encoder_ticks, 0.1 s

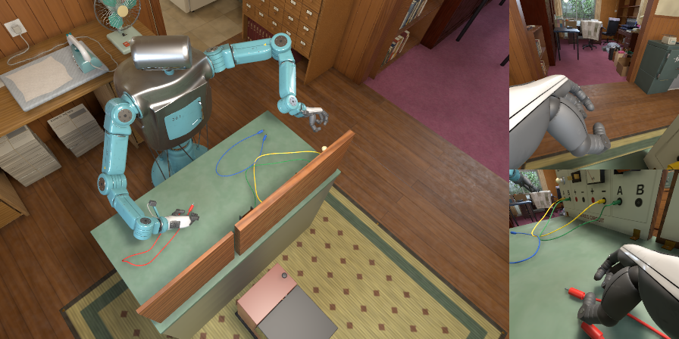R joints 35 38 -7 84 93 -85 -11, 499 -250 25, -39 60 -70, 84 55 0, 15, tips 17 26 106, 17 68 107, 6 43 74. L joints 125 58 -125 106 -139 83 -15, 625 442 160, 70 6 -71, 7 -100 -1, 14, tips 17 -26 107, 17 -68 108, 6 -43 75. Torso joints 202. Base. Camera 1050 -445 1294, -35 37 -86, 68 74 4
2447,2480,1971,3005,3102,1078,1925,15,17,26,106,17,68,107,6,43,74,3468,2713,630,3252,466,2997,1883,14,17,-26,107,17,-68,108,6,-43,75,202,0,0,2048

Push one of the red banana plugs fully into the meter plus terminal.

2413,2470,1969,3044,3089,1103,1937,15,17,26,106,17,68,108,6,44,74,3468,2713,630,3252,466,2997,1883,15,17,-26,107,17,-68,108,6,-44,74,202,0,0,2048
